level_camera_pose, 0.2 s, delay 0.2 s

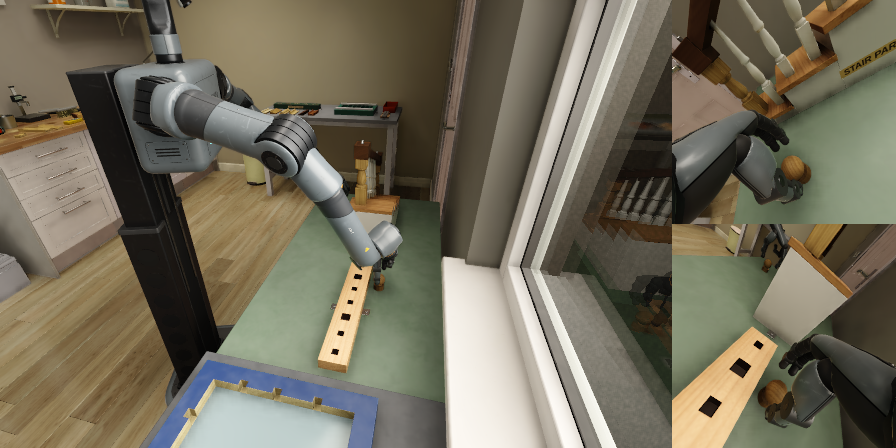R 120 645 806, -1 100 1, 25 0 97, 56, tips 17 11 124, 27 83 125, 6 83 124, -13 40 67. L -12 646 1345, 1 100 0, -100 1 -1, 56, tips 17 -11 123, 27 -83 125, 6 -83 124, -13 -40 67. Base. Camera 703, -1 50 86, 100 2 0
R530661452499600501525500597056t500500500i500500500m500500500r500500500 L497661586501600500400501499056t500500500i500500500m500500500r500500500 B500500500

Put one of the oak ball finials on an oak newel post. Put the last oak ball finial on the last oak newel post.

R530670451499600500524500597056 L497670586501600500400501499056
